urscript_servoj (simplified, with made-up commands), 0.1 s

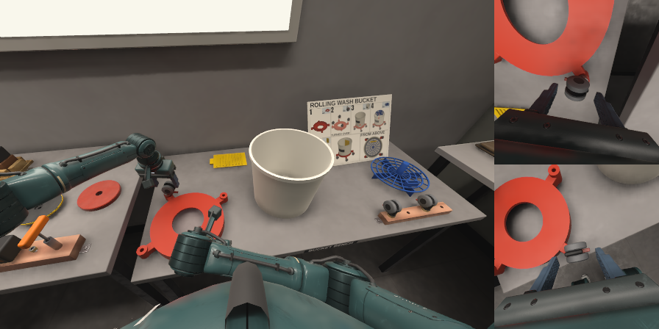R joints 32 -4 -76 99 5 -107 79, 341 91 104, 42 -5 -91, -5 -100 3, 69. L joints 68 42 -82 68 72 -68 -154, 584 306 107, 18 0 -98, 4 100 0, 69. Torso joints 395. Base. Head 0 42. Camera 113 0 630, 74 0 -67, 0 -100 0
right: servoj([0.5577, -0.0722, -1.3232, 1.7325, 0.0927, -1.8748, 1.3814])
right: rq_move(95)
left: servoj([1.1821, 0.7304, -1.4277, 1.1939, 1.2611, -1.1930, -2.6948])
left: rq_move(95)
set_torso([0.395])
set_base([0.000, 0.000, 0.0000])
set_head([0.0007, 0.7335])

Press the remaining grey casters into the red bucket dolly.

right: servoj([0.5744, -0.0550, -1.3079, 1.8349, 0.1242, -1.9434, 1.3341])
left: servoj([1.2154, 0.7768, -1.4088, 1.3247, 1.2581, -1.2697, -2.5629])
set_base([0.000, 0.000, -0.0001])
set_head([0.0006, 0.7321])
